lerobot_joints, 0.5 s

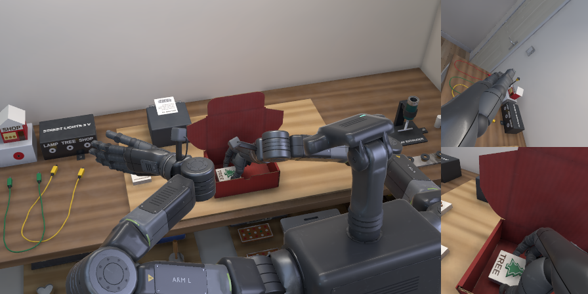R joints 88 9 -72 100 -139 85 -85, 538 117 857, 3 40 -91, 100 -8 0, 31, tips 15 14 124, 15 76 126, 6 46 63, -10 43 56, -22 42 51. L joints 21 118 17 143 -134 82 7, 468 364 1134, 99 -12 -12, -10 -99 11, 29, tips 56 -104 74, 27 -143 97, 4 -153 102, -18 -145 97, -39 -121 88. Torso joints 152. Base. Camera -522 501 1986, 70 -24 -67, -32 -95 0
{"right_j1.pos": 88.1, "right_j2.pos": 9.2, "right_j3.pos": -72.4, "right_j4.pos": 99.8, "right_j5.pos": -139.4, "right_j6.pos": 85.4, "right_j7.pos": -84.7, "right_grip.pos": 33, "right_thumb_x.pos": 15.1, "right_thumb_y.pos": 14.3, "right_thumb_z.pos": 124.2, "right_index_x.pos": 14.9, "right_index_y.pos": 76.0, "right_index_z.pos": 125.6, "right_middle_x.pos": 6.1, "right_middle_y.pos": 45.5, "right_middle_z.pos": 62.6, "right_ring_x.pos": -10.0, "right_ring_y.pos": 43.3, "right_ring_z.pos": 55.6, "right_little_x.pos": -21.8, "right_little_y.pos": 41.5, "right_little_z.pos": 50.9, "left_j1.pos": 21.1, "left_j2.pos": 118.3, "left_j3.pos": 17.2, "left_j4.pos": 142.5, "left_j5.pos": -133.9, "left_j6.pos": 81.8, "left_j7.pos": 6.7, "left_grip.pos": 30, "left_thumb_x.pos": 55.7, "left_thumb_y.pos": -104.1, "left_thumb_z.pos": 74.1, "left_index_x.pos": 26.8, "left_index_y.pos": -142.9, "left_index_z.pos": 97.2, "left_middle_x.pos": 4.4, "left_middle_y.pos": -153.5, "left_middle_z.pos": 101.8, "left_ring_x.pos": -18.0, "left_ring_y.pos": -144.7, "left_ring_z.pos": 97.0, "left_little_x.pos": -39.3, "left_little_y.pos": -120.6, "left_little_z.pos": 88.2, "t1.pos": 152.5, "forward.pos": 0.0, "left.pos": 0.0, "turn_left.pos": 0.0}

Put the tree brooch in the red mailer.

{"right_j1.pos": 87.1, "right_j2.pos": 8.6, "right_j3.pos": -73.6, "right_j4.pos": 98.7, "right_j5.pos": -140.8, "right_j6.pos": 84.0, "right_j7.pos": -84.3, "right_grip.pos": 18, "right_thumb_x.pos": 15.5, "right_thumb_y.pos": 18.3, "right_thumb_z.pos": 123.7, "right_index_x.pos": 15.4, "right_index_y.pos": 72.5, "right_index_z.pos": 125.6, "right_middle_x.pos": 6.1, "right_middle_y.pos": 44.7, "right_middle_z.pos": 63.3, "right_ring_x.pos": -10.2, "right_ring_y.pos": 43.6, "right_ring_z.pos": 55.3, "right_little_x.pos": -21.4, "right_little_y.pos": 41.5, "right_little_z.pos": 50.9, "left_j1.pos": 21.1, "left_j2.pos": 118.3, "left_j3.pos": 17.2, "left_j4.pos": 142.5, "left_j5.pos": -134.0, "left_j6.pos": 81.7, "left_j7.pos": 6.7, "left_grip.pos": 30, "left_thumb_x.pos": 55.7, "left_thumb_y.pos": -104.7, "left_thumb_z.pos": 74.4, "left_index_x.pos": 26.7, "left_index_y.pos": -143.1, "left_index_z.pos": 97.0, "left_middle_x.pos": 4.3, "left_middle_y.pos": -153.1, "left_middle_z.pos": 102.5, "left_ring_x.pos": -18.1, "left_ring_y.pos": -144.8, "left_ring_z.pos": 97.0, "left_little_x.pos": -39.3, "left_little_y.pos": -122.7, "left_little_z.pos": 85.5, "t1.pos": 152.4, "forward.pos": 0.0, "left.pos": 0.0, "turn_left.pos": 0.0}
